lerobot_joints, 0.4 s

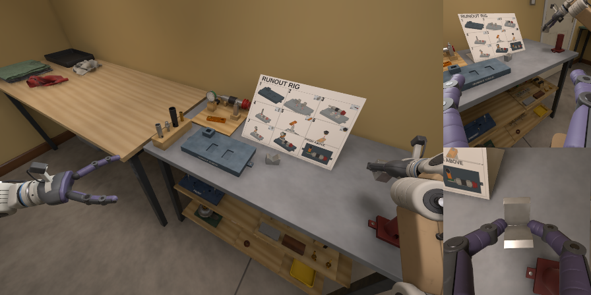R joints 16 14 10 116 46 -94 57, 460 -481 990, 62 -25 -74, -36 -93 0, 23, tips 0 -20 145, 0 20 146. L joints 10 52 0 86 -67 43 117, 395 287 1038, 35 -93 -7, -93 -35 5, 126, tips 0 75 146, 0 -74 147. Torso joints 556. Base. Head 1 44. Camera 99 1 1430, 72 1 -69, 1 -100 0
{"right_j1.pos": 16.5, "right_j2.pos": 14.3, "right_j3.pos": 9.8, "right_j4.pos": 115.8, "right_j5.pos": 46.3, "right_j6.pos": -93.9, "right_j7.pos": 56.6, "right_grip.pos": 18, "right_thumb_x.pos": 0.0, "right_thumb_y.pos": -20.1, "right_thumb_z.pos": 145.1, "right_index_x.pos": 0.0, "right_index_y.pos": 19.7, "right_index_z.pos": 145.7, "left_j1.pos": 9.5, "left_j2.pos": 52.4, "left_j3.pos": 0.0, "left_j4.pos": 85.9, "left_j5.pos": -66.7, "left_j6.pos": 43.4, "left_j7.pos": 117.3, "left_grip.pos": 100, "left_thumb_x.pos": 0.0, "left_thumb_y.pos": 74.6, "left_thumb_z.pos": 146.0, "left_index_x.pos": 0.0, "left_index_y.pos": -74.1, "left_index_z.pos": 146.5, "t1.pos": 555.9, "forward.pos": 0.0, "left.pos": 0.0, "turn_left.pos": 0.0, "pan.pos": 0.5, "tilt.pos": 43.6}

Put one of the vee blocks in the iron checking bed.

{"right_j1.pos": 16.4, "right_j2.pos": 14.5, "right_j3.pos": 9.6, "right_j4.pos": 116.0, "right_j5.pos": 46.2, "right_j6.pos": -94.0, "right_j7.pos": 56.9, "right_grip.pos": 7, "right_thumb_x.pos": 0.0, "right_thumb_y.pos": 6.7, "right_thumb_z.pos": 132.1, "right_index_x.pos": 0.0, "right_index_y.pos": -19.4, "right_index_z.pos": 123.7, "left_j1.pos": 9.5, "left_j2.pos": 52.4, "left_j3.pos": 0.1, "left_j4.pos": 85.9, "left_j5.pos": -66.7, "left_j6.pos": 43.4, "left_j7.pos": 117.3, "left_grip.pos": 100, "left_thumb_x.pos": 0.0, "left_thumb_y.pos": 74.6, "left_thumb_z.pos": 146.0, "left_index_x.pos": 0.0, "left_index_y.pos": -74.1, "left_index_z.pos": 146.5, "t1.pos": 556.0, "forward.pos": 75.2, "left.pos": 81.3, "turn_left.pos": -7.3, "pan.pos": 0.5, "tilt.pos": 43.6}
